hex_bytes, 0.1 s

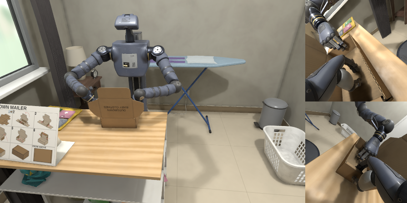R -352 696 1141, 9 100 -2, 99 -9 -6, 4, tips 16 39 121, 22 58 123, 6 58 123, -11 45 56, -22 42 51. L -205 728 1130, 0 100 -1, 100 0 -7, 22, tips 15 -29 124, 23 -65 125, 6 -67 125, -10 -41 65, -21 -39 59. Base. Camera 745, -2 47 88, 100 3 0

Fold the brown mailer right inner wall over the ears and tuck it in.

8058007E5800800800FF07EB77C83D80D835816804835824800800800800800800800800800800800800BC2800800800800800800800800800800800800800800800800800800
